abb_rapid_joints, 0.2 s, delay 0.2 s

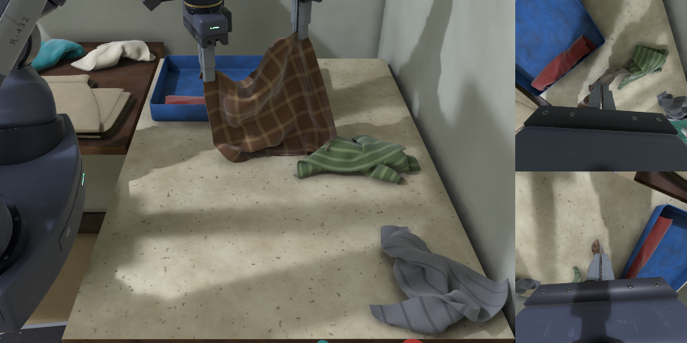R joints -48 56 3 69 -16 71 42, 409 181 186, 0 1 -100, -27 96 0, 3. L joints 6 41 17 60 -31 83 -126, 590 248 231, 0 0 -100, 67 -74 0, 3. Torso joints 490. Base. Camera 398 -712 611, 9 80 -59, 99 -11 0
T_ROB_R: MoveAbsJ [-48.4,55.9,2.6,69.3,-15.8,70.7,41.5], vmax, fine, tool0;
T_ROB_R: g_MoveTo 2.6;
T_ROB_L: MoveAbsJ [5.9,41.5,16.8,60.0,-31.3,83.2,-126.0], vmax, fine, tool0;
T_ROB_L: g_MoveTo 2.6;
Set_torso [489.8];
Set_base [0.0,0.0,0.0];

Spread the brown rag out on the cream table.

T_ROB_R: MoveAbsJ [-46.7,48.1,5.3,75.1,-17.4,73.4,30.9], vmax, fine, tool0;
T_ROB_R: g_MoveTo 3.3;
T_ROB_L: MoveAbsJ [5.2,37.1,16.8,63.7,-30.0,84.7,-121.8], vmax, fine, tool0;
T_ROB_L: g_MoveTo 3.4;
